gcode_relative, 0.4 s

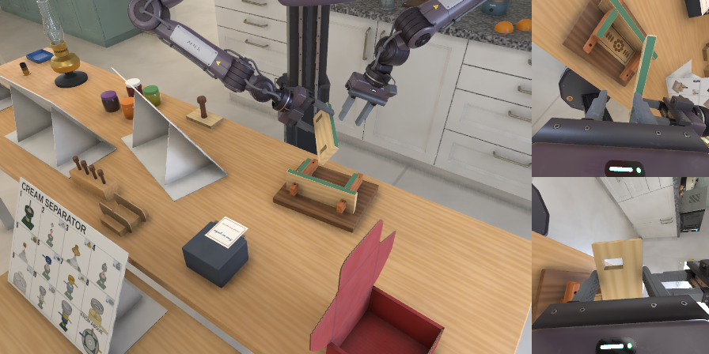R 262 -10 975, 5 83 -56, 9 55 83, 69. L 320 59 1016, 0 -42 -91, 0 -91 42, 44. Base. Camera 1306 -225 1666, -76 3 -65, 7 100 -4

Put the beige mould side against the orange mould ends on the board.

T1 G91 G1 X-13.5 Y30.4 Z-18.8 A7.0 B-2.9 C4.3 S59.3
T2 G91 G1 X-0.2 Y-0.2 Z-0.1
